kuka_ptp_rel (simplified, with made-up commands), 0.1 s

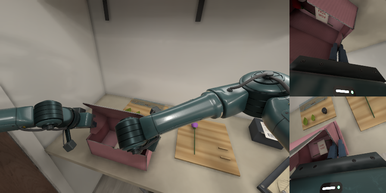R joints 96 7 -106 111 -122 94 133, 438 2 157, 60 -18 -78, -41 -90 -11, 6. L joints 98 65 -110 122 -126 52 70, 498 231 159, 60 -17 -78, 8 99 -15, 6. Torso joints 379. Base. Camera 118 2 548, 84 2 -54, 2 -100 0

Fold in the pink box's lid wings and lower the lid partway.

R: PTP_REL {A1 -0.10, A2 -1.88, A3 -3.20, A4 1.24, A5 -3.55, A6 1.44, A7 1.53}
R: GRIP(1.6)
L: PTP_REL {A1 -2.94, A2 1.55, A3 -0.20, A4 1.30, A5 -8.36, A6 -2.29, A7 2.79}
L: GRIP(7.3)
